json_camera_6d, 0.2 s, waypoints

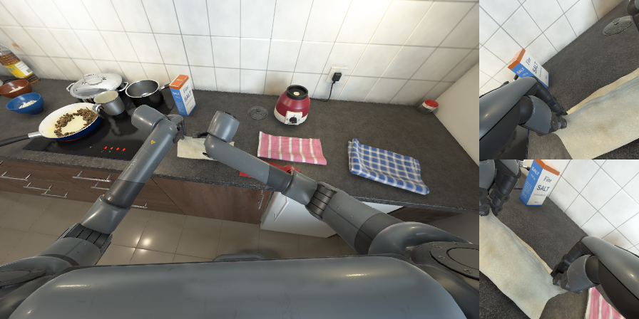R -67 -81 680, -1 53 85, -4 -85 53, 0, tips 15 44 123, 24 50 125, 6 51 126, -13 47 121. L -245 -104 697, 0 52 86, -4 86 -52, 0, tips 15 -40 124, 24 -51 125, 6 -51 126, -13 -48 121. Base. Head -2 55. Camera 1511, 0 -57 -82
{"right": {"position": [-0.067, -0.081, 0.680], "rotation": [-0.999, 0.030, -0.027, -0.040, -0.848, 0.528], "gripper": 0.000, "thumb": [0.015, 0.044, 0.123], "index": [0.024, 0.050, 0.125], "middle": [0.006, 0.051, 0.126], "ring": [-0.013, 0.047, 0.121]}, "left": {"position": [-0.245, -0.104, 0.697], "rotation": [0.999, 0.030, -0.021, -0.036, 0.855, -0.517], "gripper": 0.000, "thumb": [0.015, -0.040, 0.124], "index": [0.024, -0.051, 0.125], "middle": [0.006, -0.051, 0.126], "ring": [-0.013, -0.048, 0.121]}, "base": [0.000, 0.000, 0.000], "head": [-0.033, 0.961]}

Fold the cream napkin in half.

{"right": {"position": [-0.066, -0.085, 0.707], "rotation": [-0.999, 0.033, -0.023, -0.040, -0.794, 0.607], "gripper": 0.000, "thumb": [0.019, 0.065, 0.114], "index": [0.023, 0.036, 0.118], "middle": [0.006, 0.041, 0.121], "ring": [-0.013, 0.047, 0.121]}, "left": {"position": [-0.244, -0.108, 0.723], "rotation": [0.999, 0.027, -0.024, -0.036, 0.802, -0.596], "gripper": 0.000, "thumb": [0.020, -0.064, 0.114], "index": [0.023, -0.036, 0.119], "middle": [0.006, -0.042, 0.121], "ring": [-0.013, -0.047, 0.121]}, "base": [0.000, 0.000, 0.000], "head": [-0.033, 0.961]}
